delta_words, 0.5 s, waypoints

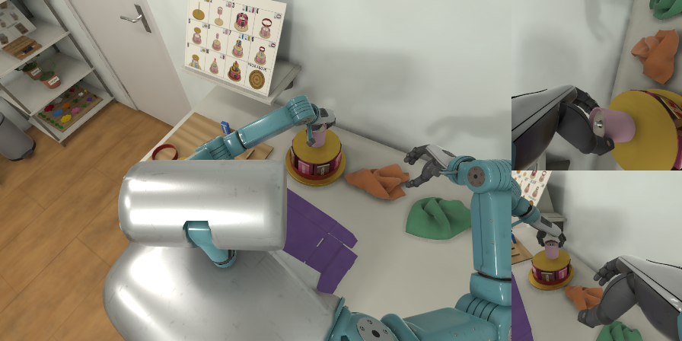R 334 696 432, -41 90 12, 27 0 96, 63, tips 15 8 124, 21 85 125, 4 86 125. L 127 790 690, -15 94 30, -90 0 -44, 54, tips 14 -11 124, 21 -79 125, 4 -79 125. Base. Camera 990, -10 83 56, 99 12 0

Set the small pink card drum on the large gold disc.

R up 1 tipaway 0 open 1t500500500i500500500m500500500 L down 14 close 15t502485499i500509499m500505499 B500501500
